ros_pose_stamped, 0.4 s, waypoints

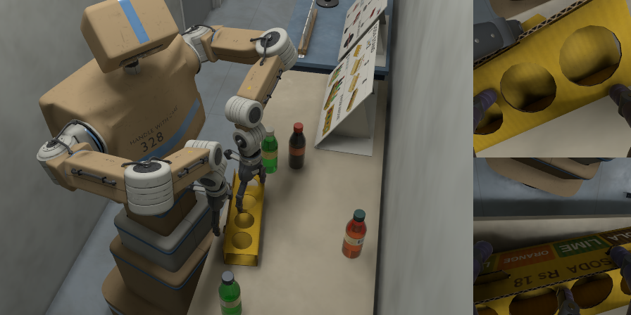R 296 -37 842, -7 21 -97, -28 93 22, 115, tips 0 -67 146, 0 66 147. L 338 54 852, 0 -1 -100, 1 100 -1, 110, tips 0 64 146, 0 -63 146. Base. Camera 811 -699 1916, -40 58 -72, 85 53 -5
right_pose: {position: {x: 0.2961, y: -0.0367, z: 0.8420}, orientation: {x: 0.147, y: -0.983, z: -0.111, w: 0.020}}
right_gripper: {position: 0.1154}
right_thumb: {thumb_x: 0.0000, thumb_y: -0.0665, thumb_z: 0.1461}
right_index: {index_x: 0.0000, index_y: 0.0655, index_z: 0.1470}
left_pose: {position: {x: 0.3379, y: 0.0539, z: 0.8521}, orientation: {x: 0.007, y: 1.000, z: -0.003, w: 0.000}}
left_gripper: {position: 0.1097}
left_thumb: {thumb_x: 0.0000, thumb_y: 0.0638, thumb_z: 0.1461}
left_index: {index_x: 0.0000, index_y: -0.0625, index_z: 0.1463}
base: {forward: 0.0000, left: 0.0000, turn_left: 0.000}

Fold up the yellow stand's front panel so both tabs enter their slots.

right_pose: {position: {x: 0.2999, y: -0.0352, z: 0.8405}, orientation: {x: 0.140, y: -0.984, z: -0.109, w: 0.019}}
right_gripper: {position: 0.1141}
right_thumb: {thumb_x: 0.0000, thumb_y: -0.0656, thumb_z: 0.1462}
right_index: {index_x: 0.0000, index_y: 0.0642, index_z: 0.1465}
left_pose: {position: {x: 0.3366, y: 0.0529, z: 0.8459}, orientation: {x: 0.006, y: 1.000, z: -0.012, w: 0.000}}
left_gripper: {position: 0.0946}
left_thumb: {thumb_x: 0.0000, thumb_y: 0.0561, thumb_z: 0.1481}
left_index: {index_x: 0.0000, index_y: -0.0604, index_z: 0.1468}
base: {forward: -0.0001, left: 0.0000, turn_left: 0.000}
